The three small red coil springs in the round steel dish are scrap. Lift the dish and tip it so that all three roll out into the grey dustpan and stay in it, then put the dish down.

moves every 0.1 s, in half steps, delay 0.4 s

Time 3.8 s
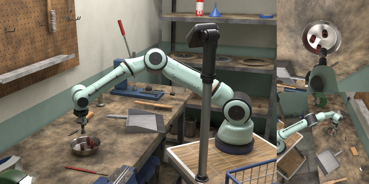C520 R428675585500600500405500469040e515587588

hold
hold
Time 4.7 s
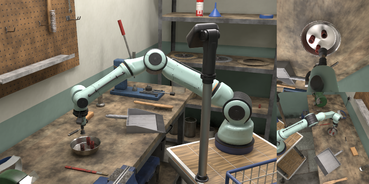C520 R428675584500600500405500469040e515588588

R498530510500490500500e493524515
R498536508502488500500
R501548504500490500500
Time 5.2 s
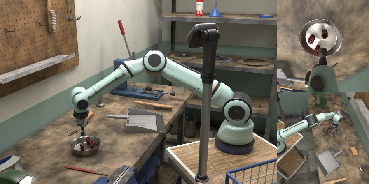C520 R427678586500600500406500465040e514590588

R502542498
R502532498
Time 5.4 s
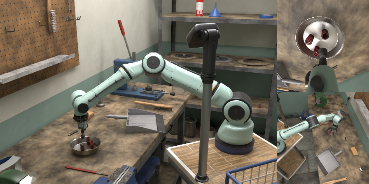C520 R427683587500600500408500461040e513593590

R502520498
R502508498
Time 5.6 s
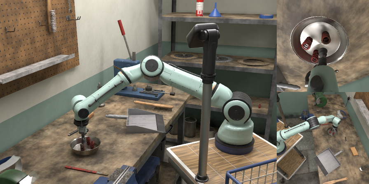C520 R427690587501600500409501459040e512596590

hold
hold
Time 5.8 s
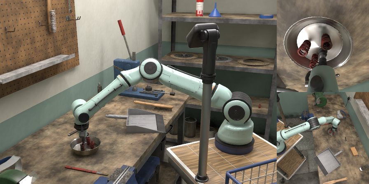C520 R427694587501600500409501459000e511599590

R502490500
R502476500
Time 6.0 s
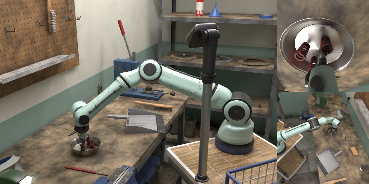C520 R427696587500600500409500459000e510601590

R502456500
R502442498
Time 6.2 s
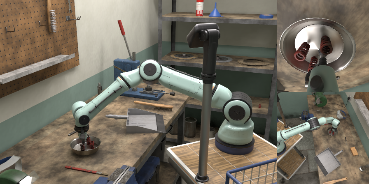C520 R427696587500600500409500459000e510601590

R504432501
R507434503e518464510
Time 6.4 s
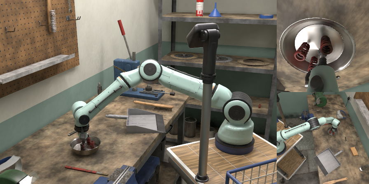C520 R427695587500600500409500459000e510600590

R513452509
R516472511
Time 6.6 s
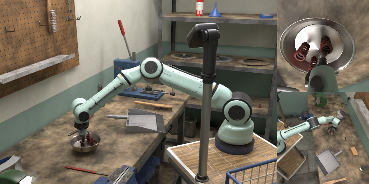C520 R427690587500600500409500459000e511598590

R511484506
hold
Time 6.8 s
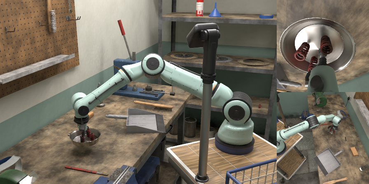C520 R428683587500600500409500459000e513594590

hold
hold
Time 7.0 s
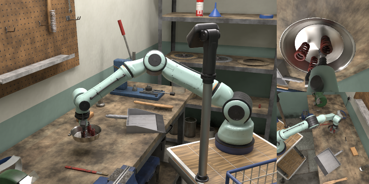C520 R429679588500600500409500459000e515590591

hold
hold
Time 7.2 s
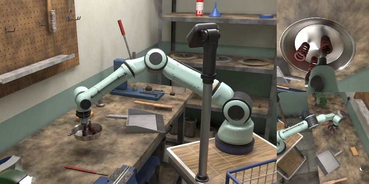C520 R430678589500600500409500459000e516589592

R500498498
hold
R500496498
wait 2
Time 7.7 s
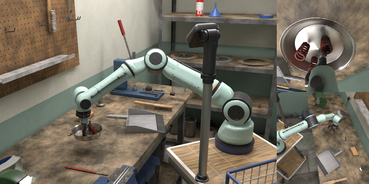C520 R430678589500600500409500459000e516589592

R511496506500494500500
R524494515500490500500
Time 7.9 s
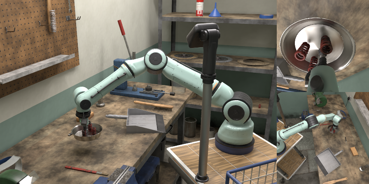C520 R430679589500600500409500459000e516589592

R541492530500482500500
R557494544500474500500
R567494552500468500500
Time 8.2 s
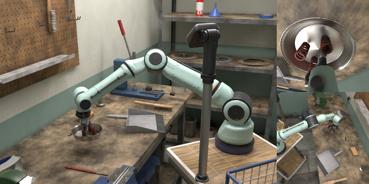C520 R430679589500600500409500459000e516589592

R573494555500464500500
R575494555500464498500e553466553
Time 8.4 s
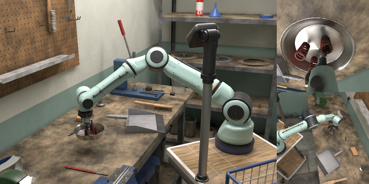C520 R433678591500600500411500454000e517587593

R575494555500466498500
R575494555498466500500
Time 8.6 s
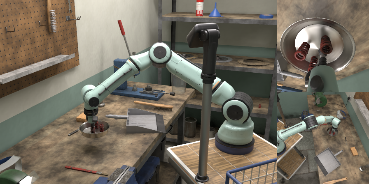C520 R440678597500600500417500444000e521583597

R575494555498464500500
R574496557500464498500
